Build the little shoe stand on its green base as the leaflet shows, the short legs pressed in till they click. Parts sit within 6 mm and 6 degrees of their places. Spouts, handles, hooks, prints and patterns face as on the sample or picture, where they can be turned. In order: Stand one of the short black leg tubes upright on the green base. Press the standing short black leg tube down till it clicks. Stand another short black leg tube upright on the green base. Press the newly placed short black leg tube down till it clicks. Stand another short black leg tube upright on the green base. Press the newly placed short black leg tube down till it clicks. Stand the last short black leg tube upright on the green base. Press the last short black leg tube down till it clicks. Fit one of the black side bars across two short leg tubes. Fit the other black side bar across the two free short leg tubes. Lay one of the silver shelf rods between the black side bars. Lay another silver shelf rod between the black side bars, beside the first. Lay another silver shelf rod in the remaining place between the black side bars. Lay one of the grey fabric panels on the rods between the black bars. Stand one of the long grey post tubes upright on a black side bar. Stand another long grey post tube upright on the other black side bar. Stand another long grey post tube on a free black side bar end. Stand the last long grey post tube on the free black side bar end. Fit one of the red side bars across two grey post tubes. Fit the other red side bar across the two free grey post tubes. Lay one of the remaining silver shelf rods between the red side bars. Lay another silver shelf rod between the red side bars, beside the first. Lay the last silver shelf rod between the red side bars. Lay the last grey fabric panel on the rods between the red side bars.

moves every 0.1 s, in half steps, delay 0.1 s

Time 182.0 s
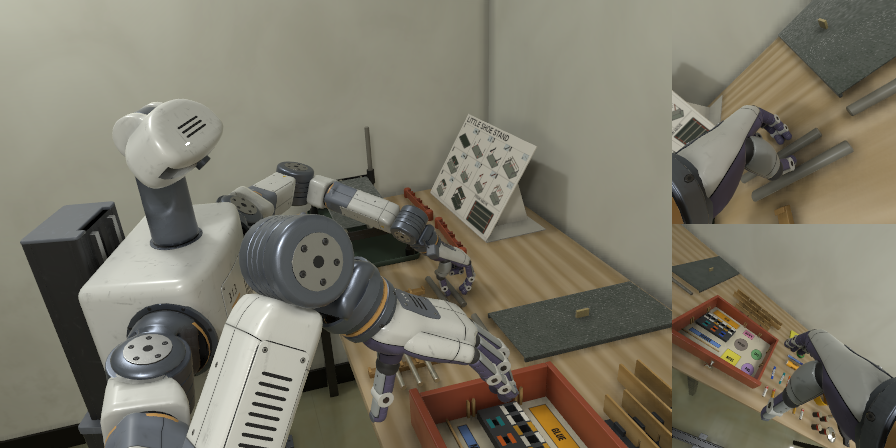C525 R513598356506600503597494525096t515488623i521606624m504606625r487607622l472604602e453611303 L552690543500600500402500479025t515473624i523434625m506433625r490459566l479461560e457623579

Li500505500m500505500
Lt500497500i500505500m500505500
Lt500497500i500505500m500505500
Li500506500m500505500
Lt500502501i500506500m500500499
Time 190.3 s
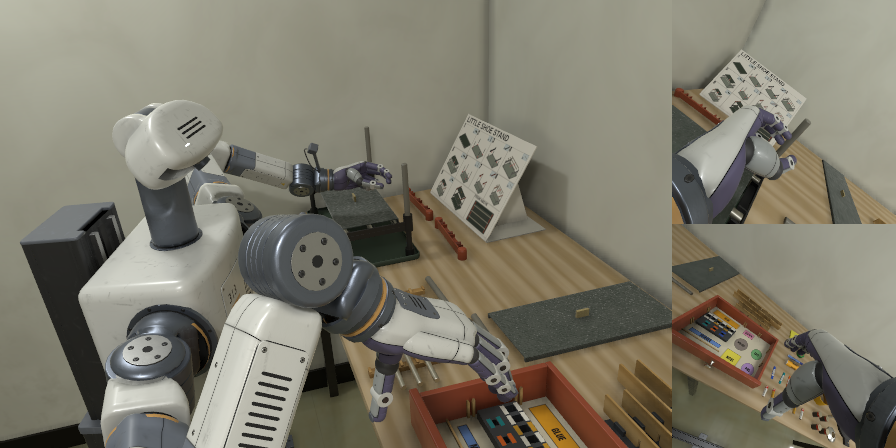C525 R513598356506600503597494525096t515488623i521606624m504606625r487607622l472604602e454612303 L516636591578533446439517422025t515473624i523433625m506433625r490460566l479461559e396591570

L546544386545516533500
L552550388543518533500
L553554392542518534500
L555556397542518534500
L554560403542520536500
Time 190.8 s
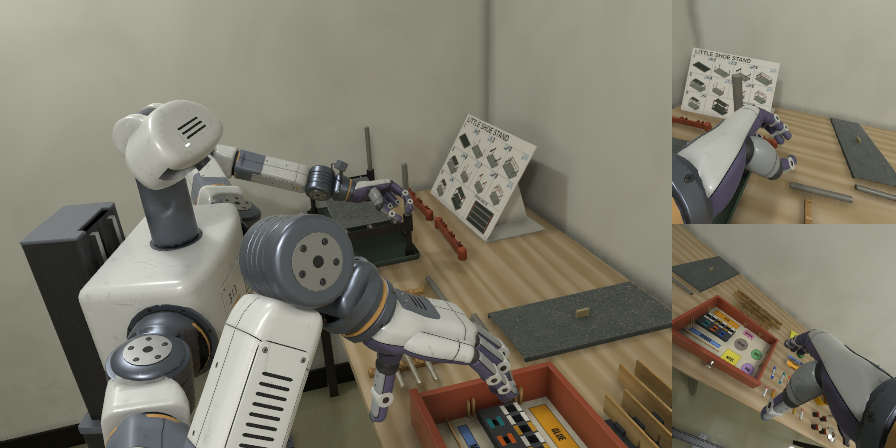C525 R513598356506600503597494525096t515488623i521606624m504606625r487607622l472604602e454611303 L527649564556570456423523440025t515473624i523433625m506433625r490460566l479461559e405599576

L552562409540520536500
L548566416540520536500
L546570423540522534500
L543572433539522533500
L536570444535520532500
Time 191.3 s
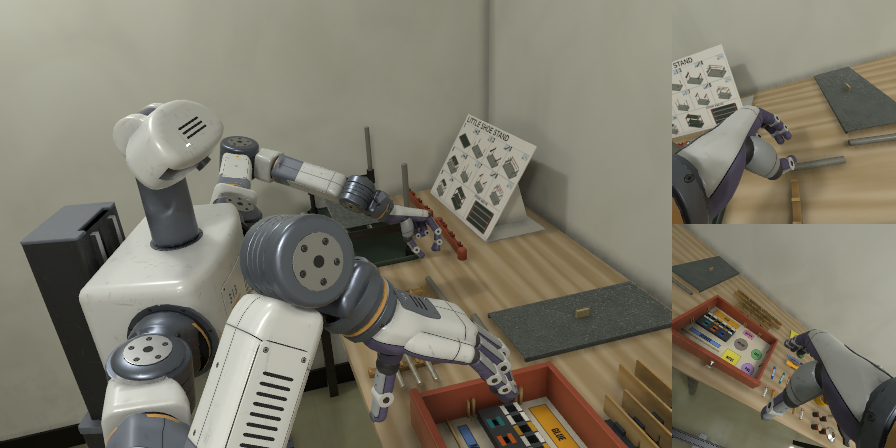C525 R513598356506600503597494525096t515488623i521606624m504606625r487607622l472604602e454611303 L538666543524594478409514462025t515473624i523433625m506433625r490460566l479461559e435608582

L529566456532518527500
L521558470527516524500
L513548483522512518500
L505534491513508512500
L501518496507504506500
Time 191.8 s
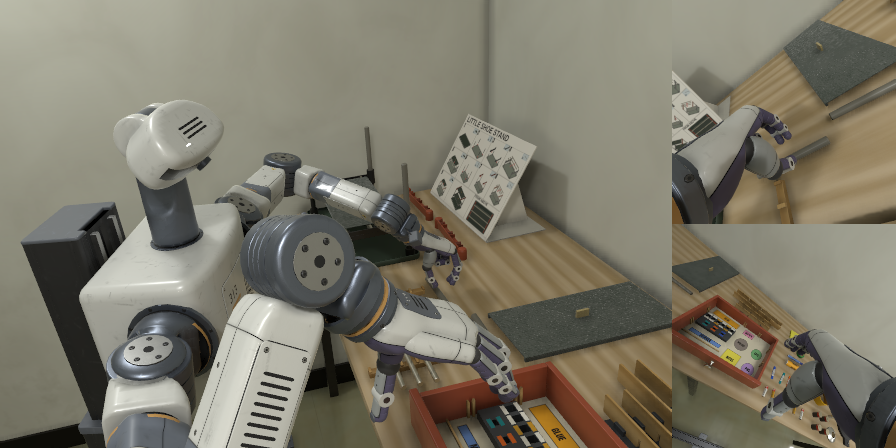C525 R513598356506600503597494525096t515488623i521606624m504606625r487607622l472604602e454611303 L543679536503600497403502476025t515473624i523433625m506433625r490460566l479461559e451617581

hold
hold
L498514501501500498500
L498528501
L498538501
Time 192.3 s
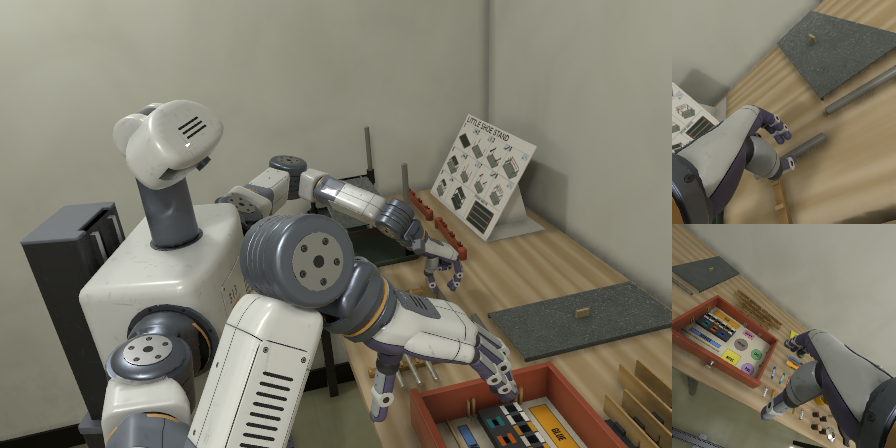C525 R513598356506600503597494525096t515488623i521606624m504606625r487607622l472604602e454611303 L543682536500600500402500478025t515473624i523433625m506433625r490460566l479461559e454619580

L500534500
L500526500
L500518500
L500510500
hold
